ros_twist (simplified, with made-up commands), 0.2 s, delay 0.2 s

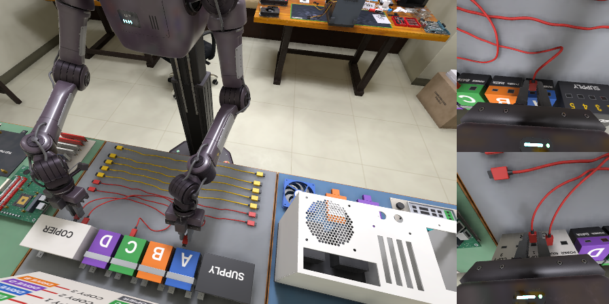R 597 -148 813, 30 2 -95, -8 100 -1, 16. L 561 245 812, 39 3 -92, -9 100 0, 16. Base. Camera 688 423 1540, -55 -16 -82, -29 96 1

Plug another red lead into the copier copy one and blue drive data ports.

right_twist: {linear: {x: 0.030, y: 0.006, z: -0.001}, angular: {x: 0.00, y: 0.00, z: 0.00}}
right_gripper: {position: 0.000}
left_twist: {linear: {x: 0.030, y: 0.001, z: 0.000}, angular: {x: 0.00, y: 0.00, z: 0.00}}
left_gripper: {position: 0.000}
cmd_vel: {linear: {x: 0.000, y: 0.000}, angular: {z: 0.00}}
